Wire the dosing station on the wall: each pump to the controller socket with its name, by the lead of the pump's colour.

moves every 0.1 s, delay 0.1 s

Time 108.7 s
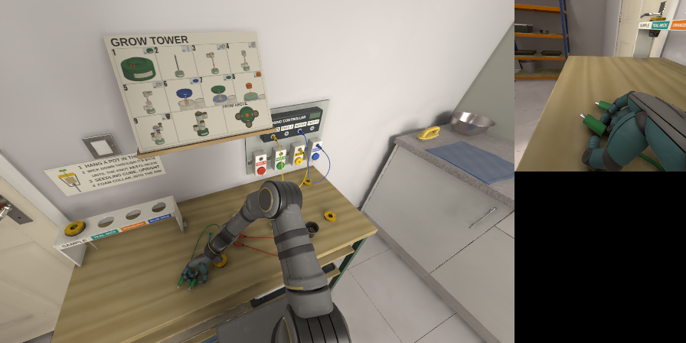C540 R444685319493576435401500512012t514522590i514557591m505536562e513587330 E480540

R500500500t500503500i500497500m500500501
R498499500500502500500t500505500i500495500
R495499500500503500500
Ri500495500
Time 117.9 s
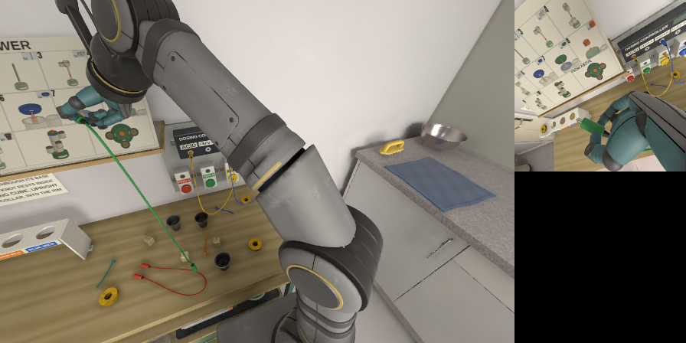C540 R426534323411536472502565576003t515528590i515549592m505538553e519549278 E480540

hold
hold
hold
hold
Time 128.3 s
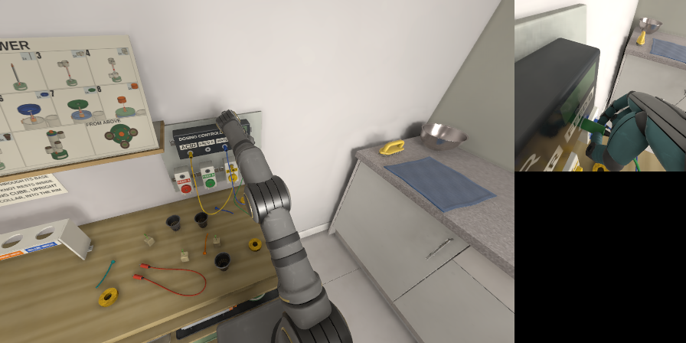C540 R483611425463582543592526529003t514528590i517549592m505538552e505577322 E480540

Rt501510495i500490494
Rt501509496i500490495
R500499499i502491495
hold
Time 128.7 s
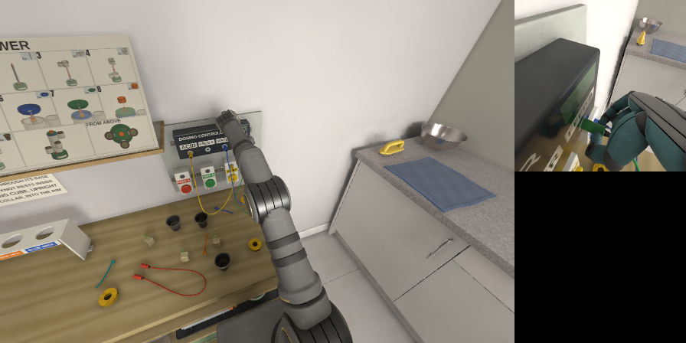C540 R483611425463582543592526529003t514528590i516549592m505538552e505577322 E480540

hold
hold
Rt500505498i500495498
Rt499500500i499500500
Rt500499500i500501500
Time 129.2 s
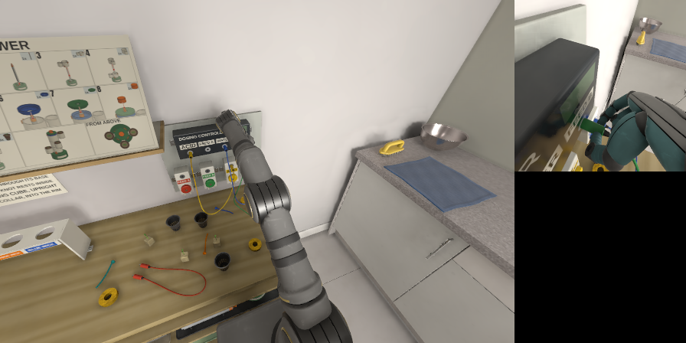C540 R483611424463582543592526529004t514527590i516549592m505538552e505577321 E480540

Rt500498500i500501500
Rt500498499i500502499
Rt500497500i500503499m500500501
Rt499493500i499509499m500499504
Rt500495501i499507500m500499505
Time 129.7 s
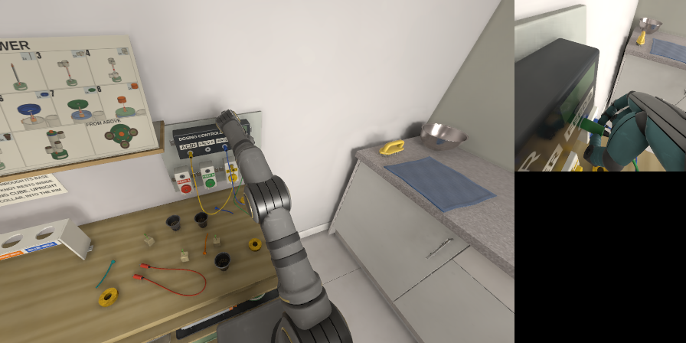C540 R483611424463582543592526530009t514524590i515553591m505538552e505577321 E480540

Rm500500505
Rm500500505
Rm500500504
Rm500499504
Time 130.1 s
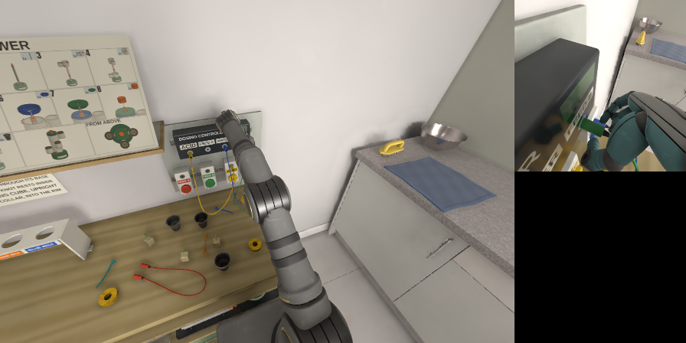C540 R483611424463582543592526530016t514520591i515559591m505538559e505577321 E480540

hold
hold
R502496498
R504490495
R508485489
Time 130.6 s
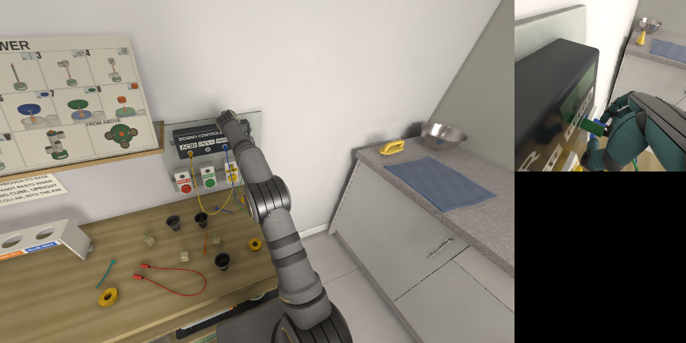C540 R483611424463582543592526530015t514520591i515559591m505537562e505576321 E480540

R511483483
R512484480
R512486479
R509489483
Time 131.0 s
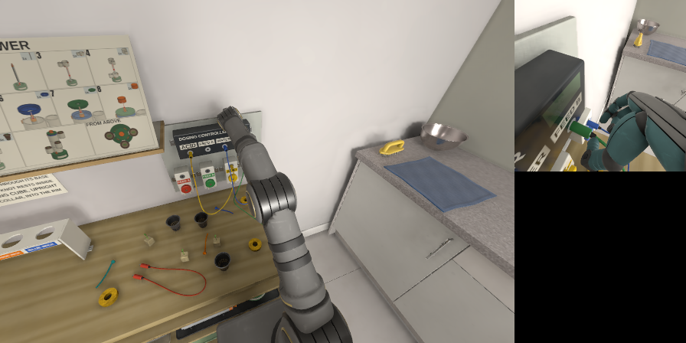C540 R486606419463582544592526530015t514520591i515559591m505537562e507568315 E480540

hold
R503497495
hold
hold
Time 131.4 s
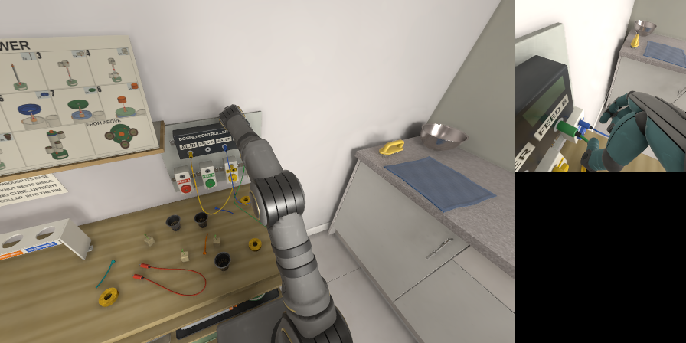C540 R488604416463582544592526530015t514520591i515559591m505537562e508565312 E480540

hold
R506496488
R512492475499499500500
R519492462497493500500
R522497457493486501500
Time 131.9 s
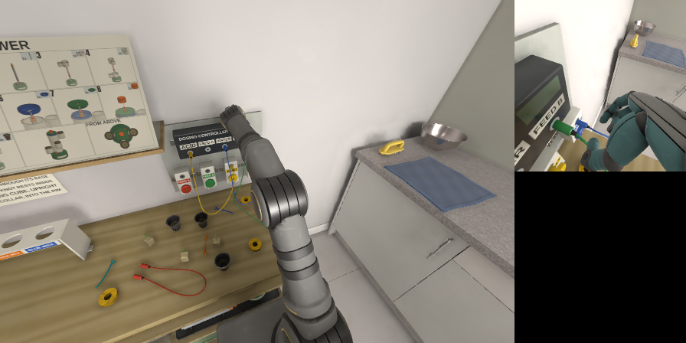C540 R489603412463582543592526530015t514520591i515559591m505537562e511560306 E480540

R521506464488478501500
R517514474485472501500
R514519482483468501500
R511522487482466501500
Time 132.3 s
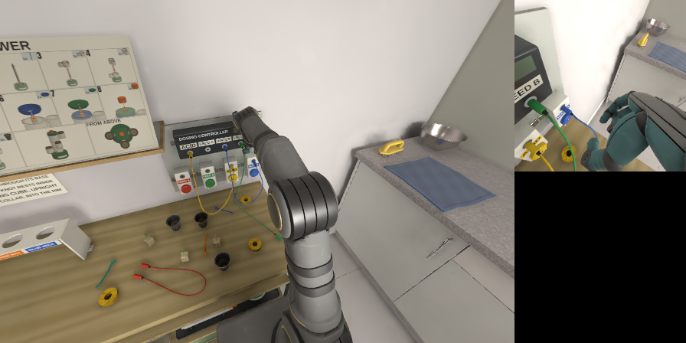C540 R495605401455586524583531547015t514520591i515559591m505537562e518555300 E480540

R511523488483465501500
R510523488484464500500
R510523488485464500500
R509524487486463499500
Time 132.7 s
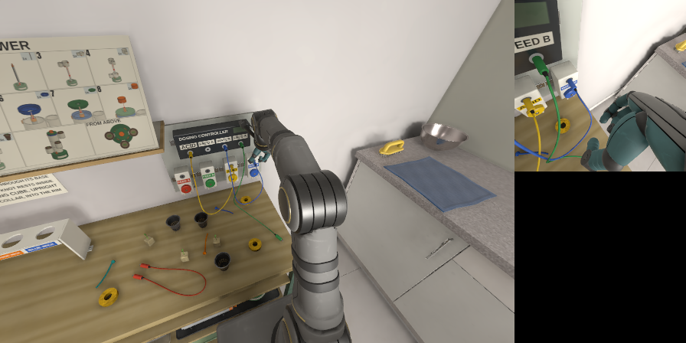C540 R498612395452587490561542567015t514520591i515559591m505537562e521557304 E480540

R509525487488463498500
R509525487490462498500
R508525486492462497500
R508525485494462497500
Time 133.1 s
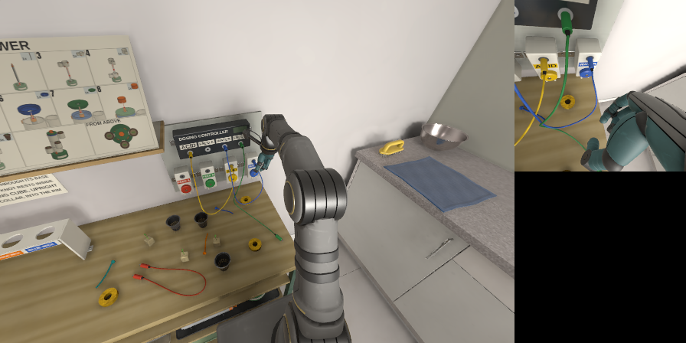C540 R501620390464585462533550580015t514520591i515559591m505537562e524560309 E480540

R507525485496462497500
R508525484497462498500
R508524484498461499500
R508524484498461500500
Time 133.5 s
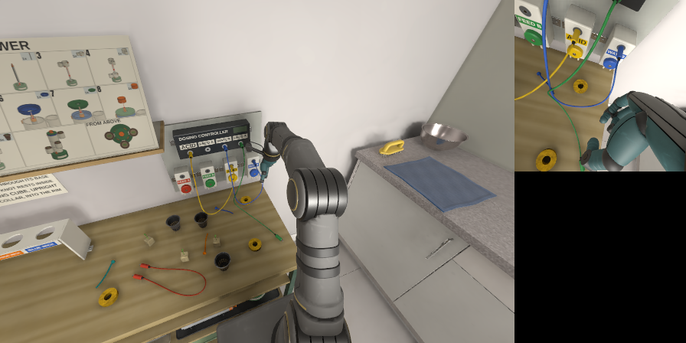C540 R504628385485584447500554584015t514520591i515559591m505537562e526562311 E480540

R507524484498461501500
R507524484499461502500
R507523484499462504500
R507523484499462505500
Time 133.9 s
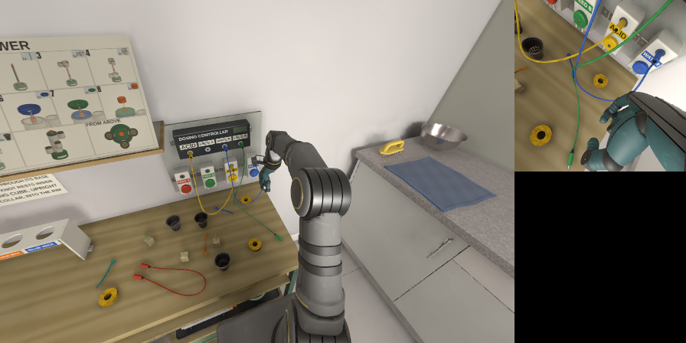C540 R507635380508583444465555576015t514520591i515559591m505537562e528562312 E480540

R507522484499462507500
R508522484498462508500
R508522484497462509500e516509508
R508522484496463510500
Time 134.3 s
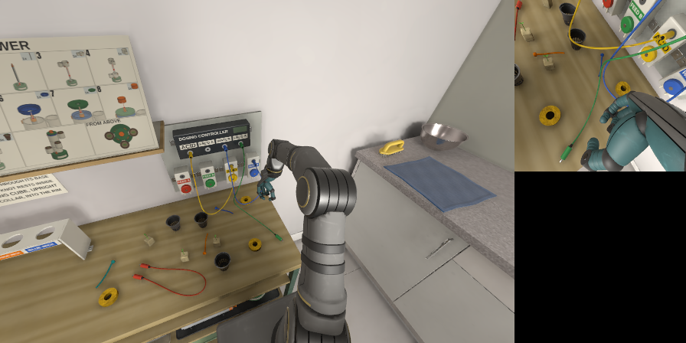C540 R510642375524583449434552555015t514520591i515559591m505537562e532564314 E480540

R508522485495463510500
R508521485494464510500
R508522485492464511500
R508522485489465511500
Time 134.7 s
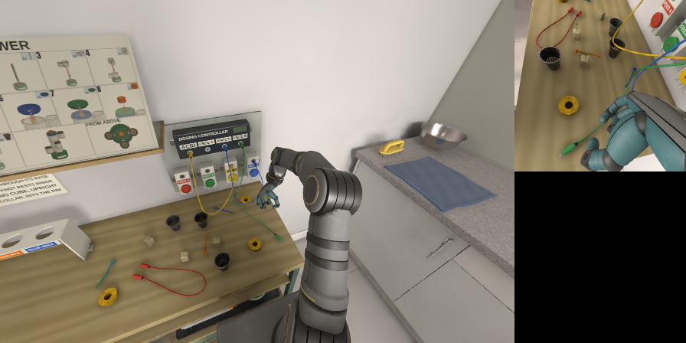C540 R513649370534583456414546521015t514520591i515559591m505537562e536568318 E480540

R508522485487465511500
R508521486486466511500
R508521486484466510500
R508521486483467510500
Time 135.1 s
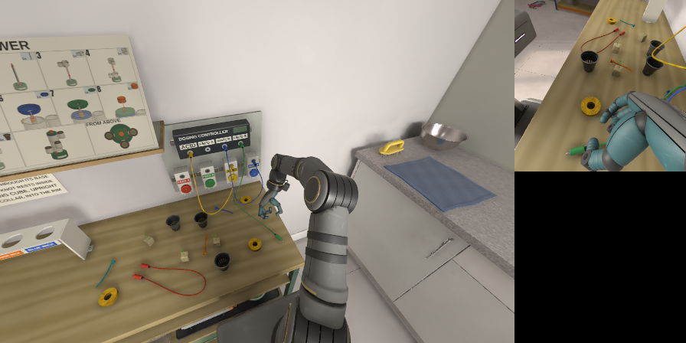C540 R515656366540582459408536482015t514520591i515559591m505537562e538577325 E480540

R508521486482467509500
R507520486481468509500
R507520486481468509500
R506519487482469509500
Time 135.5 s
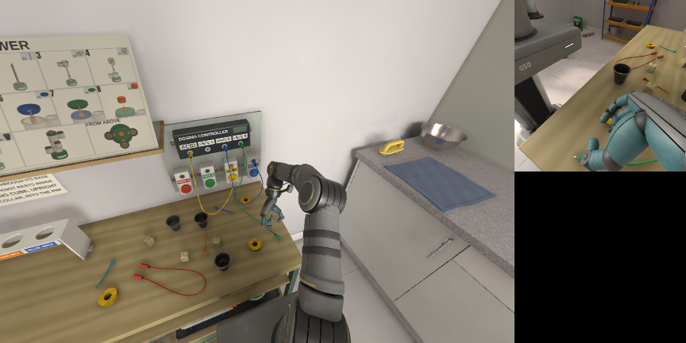C540 R518662361546579459418519445015t514520591i515559591m505537562e536588331 E480540

R506517489485473508500
R505513491488479506500
R503509494492486503500
hold
